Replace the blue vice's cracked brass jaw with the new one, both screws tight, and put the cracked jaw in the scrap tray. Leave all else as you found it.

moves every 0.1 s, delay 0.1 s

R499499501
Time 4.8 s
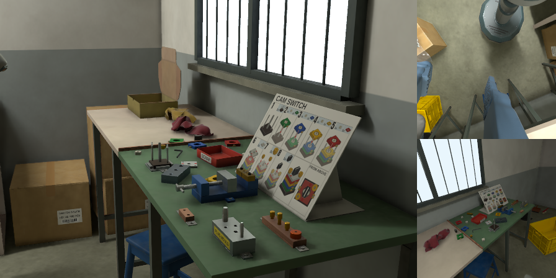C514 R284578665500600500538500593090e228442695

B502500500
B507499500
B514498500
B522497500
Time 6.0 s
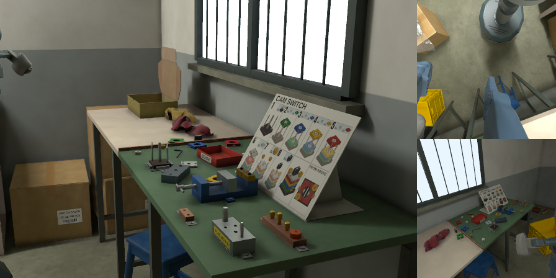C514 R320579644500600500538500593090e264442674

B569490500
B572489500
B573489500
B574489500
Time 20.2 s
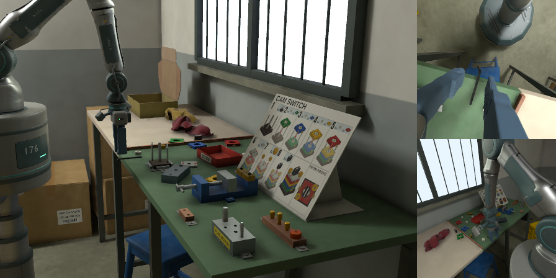C514 R419622662500600500463500593040e396465657

R494520500500500500497
R495521499
R498516497500500500489
R501508493
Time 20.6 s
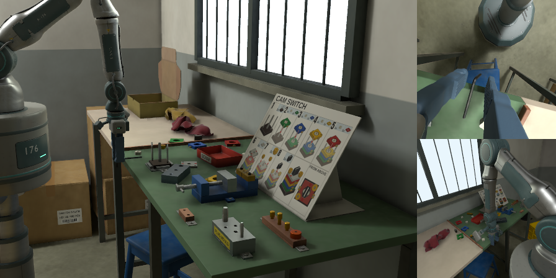C514 R417631662499600500463500593026e401472658

R503501490500500499492
R503499490
R502499492
R501499495
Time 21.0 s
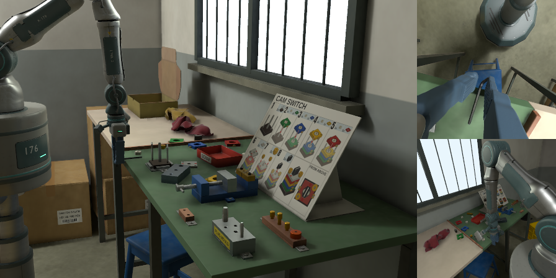C514 R419632658500600500463500593018e402473655

hold
hold
R499499500500500500482
hold
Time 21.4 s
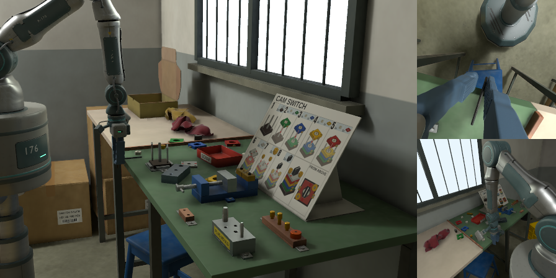C514 R419631658500600500463500593017e403473655

hold
hold
hold
hold
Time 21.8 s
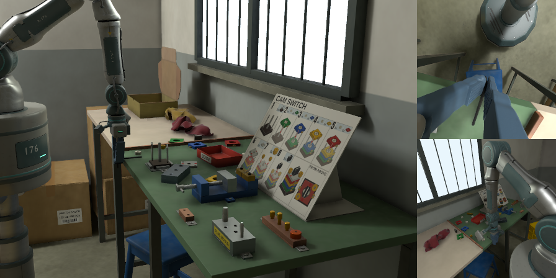C514 R419632658500600500463500593004e403473655

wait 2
R499493499
R499485499
R499472499
R498461500
R498453500
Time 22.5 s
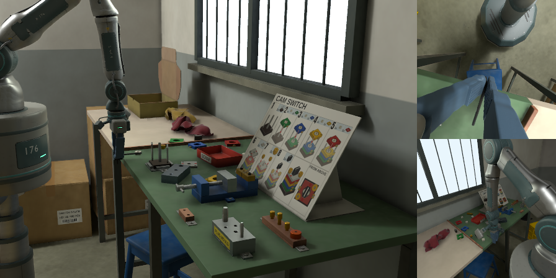C514 R419624658500600500463500593004e395464653

R499449500
R499451499
R499456499
R499468499
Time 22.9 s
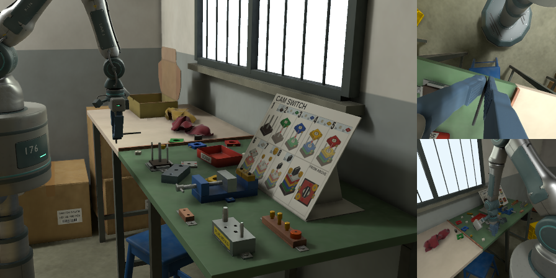C514 R419603658500600500463500593004e379450650

R499480500
R499491500
hold
hold
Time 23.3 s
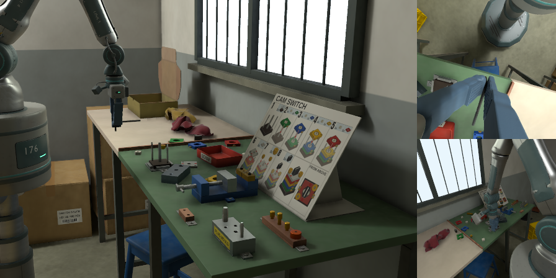C514 R419596658500600500463500593004e375447649

B501500500
B507498500
B518496500
B532493500
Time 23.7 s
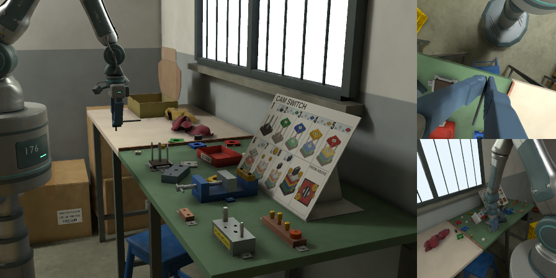C514 R423596655500600500463501593004e378447647

B544490500
B554488500
B560487500
B563486501
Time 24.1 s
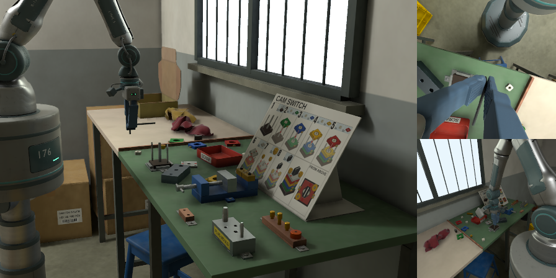C514 R440596644500600500463500593004e396447635

B562486501
B559487500
B552489500
B542491500
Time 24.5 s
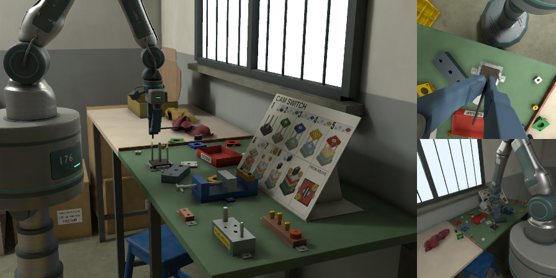C514 R461597630500600500463500593004e416447621

B530494500
B516496500
hold
hold
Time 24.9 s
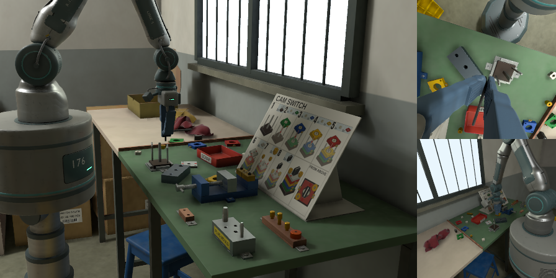C514 R467596625500600500463500593004e423447616

hold
hold
hold
hold
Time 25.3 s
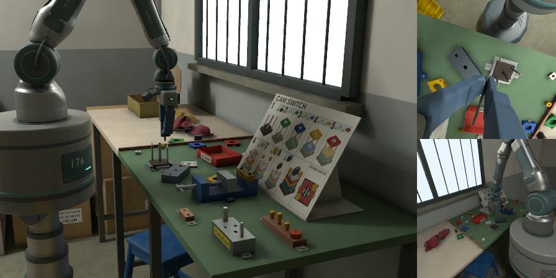C514 R467596625500600500463500593004e423447616

hold
R502499497500505500500
R507499493500511500500
R515499486501521500500
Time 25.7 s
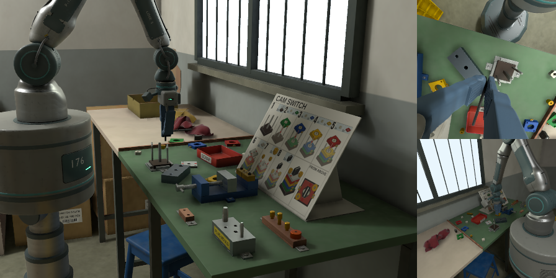C514 R469596624500600500470500595004e424448616

R522498480501530499500
R528498475500538499500
R531499472500542500500
R532499471500544499500
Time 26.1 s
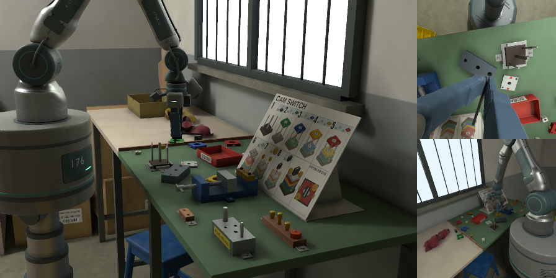C514 R480596615499600501521499598004e430451610

R531498471500545498500
R530498472500545498500
R530498472500545499500
R530498471500545499500
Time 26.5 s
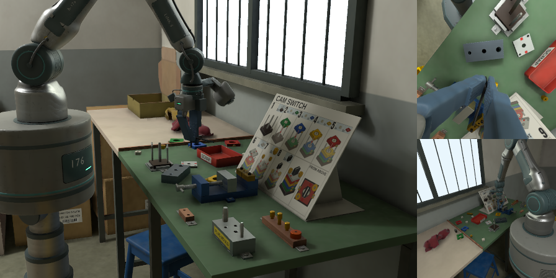C514 R494596603501600502576498564004e435455603

R530499471500545498500
R529499472500544498500
R528498472499544498500
R528498472499545498500
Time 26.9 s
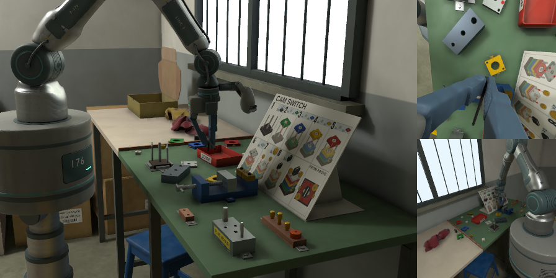C514 R507596591503600501600497505004e441460598

R528498473499545498500
R528499473499545499500
R529498474499545499500
R529498475499544499500
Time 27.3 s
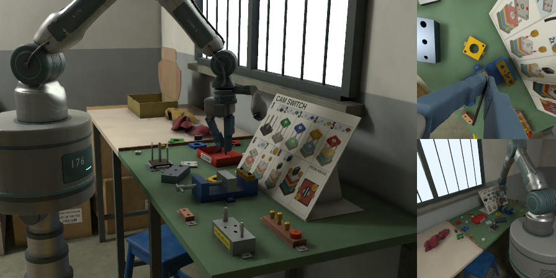C514 R521596579504600497577495436004e447467593

R527499476499542499500
R521505481498535499500
R515510486498526499500
R508513492499515499500
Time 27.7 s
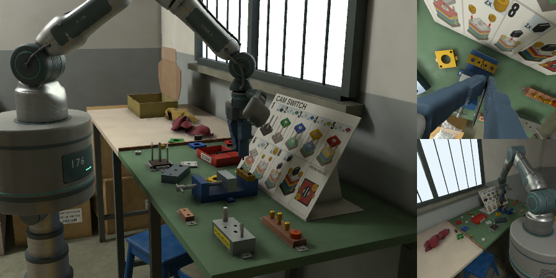C514 R529599572502600494543494410004e453475590

R503512496
R500507499
R499501500500500500500
hold
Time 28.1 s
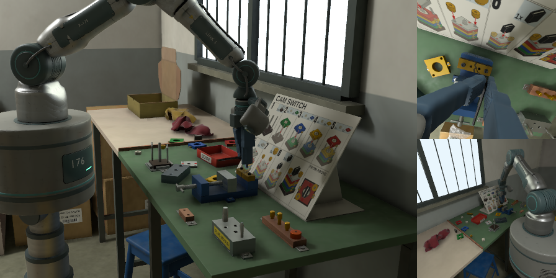C514 R530602571502600494538494408004e455478589

hold
R502504501
R505508502500499500500
R505510502
R503507501
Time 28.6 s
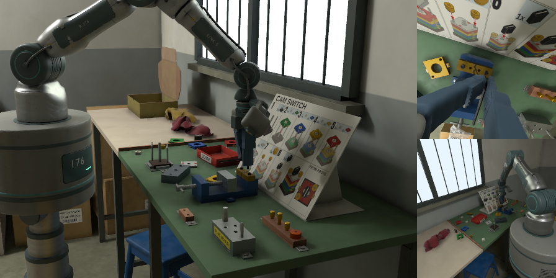C514 R532605572502600494539494408004e457481590

R499505500
R499503500500499499500
R499502500501493499500
R500500500501486500500
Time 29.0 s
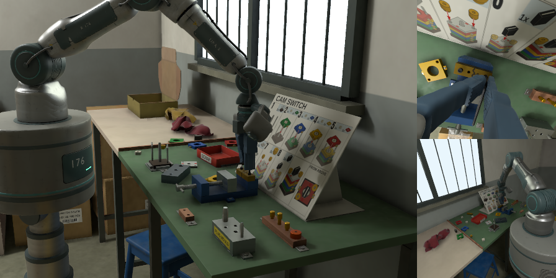C514 R532607572503600494541494409004e457482589

R500498499500482500500
R500498499500483500500
R499498500500490499500
R499498500
